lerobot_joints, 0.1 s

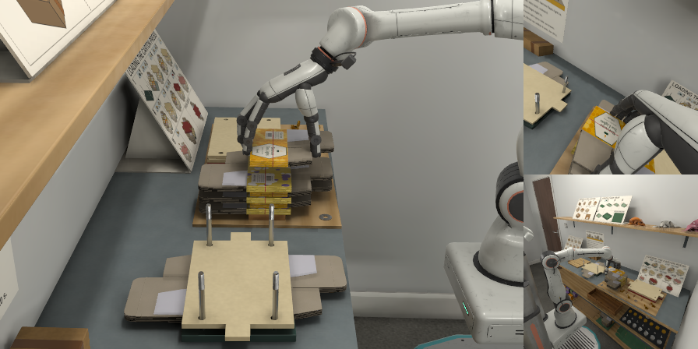R joints 17 -9 109 9 54 -40, 578 -62 156, 4 13 -99, 100 -1 4, 126, tips 22 -7 177, 30 140 178, 6 140 178, -18 141 173, -39 137 151. Torso joints 273. Base. Camera 622 1372 759, 0 -91 -42, -100 0 1
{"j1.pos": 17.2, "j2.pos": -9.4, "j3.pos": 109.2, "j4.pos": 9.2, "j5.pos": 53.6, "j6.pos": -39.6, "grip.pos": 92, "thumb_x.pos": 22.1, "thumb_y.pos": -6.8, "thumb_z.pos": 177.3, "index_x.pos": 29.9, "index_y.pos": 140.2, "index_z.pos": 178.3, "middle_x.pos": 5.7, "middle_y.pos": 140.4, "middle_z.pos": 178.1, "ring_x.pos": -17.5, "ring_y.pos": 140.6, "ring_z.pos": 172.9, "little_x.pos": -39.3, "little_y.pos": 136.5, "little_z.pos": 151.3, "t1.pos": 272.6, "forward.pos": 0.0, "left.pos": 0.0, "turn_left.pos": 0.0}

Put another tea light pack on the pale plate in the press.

{"j1.pos": 11.1, "j2.pos": -11.0, "j3.pos": 108.1, "j4.pos": 3.4, "j5.pos": 54.2, "j6.pos": -30.7, "grip.pos": 82, "thumb_x.pos": 21.7, "thumb_y.pos": 13.0, "thumb_z.pos": 179.8, "index_x.pos": 29.8, "index_y.pos": 129.4, "index_z.pos": 180.3, "middle_x.pos": 5.8, "middle_y.pos": 134.0, "middle_z.pos": 178.8, "ring_x.pos": -17.4, "ring_y.pos": 137.8, "ring_z.pos": 173.5, "little_x.pos": -39.3, "little_y.pos": 137.2, "little_z.pos": 151.0, "t1.pos": 272.5, "forward.pos": -0.2, "left.pos": -0.1, "turn_left.pos": 0.0}
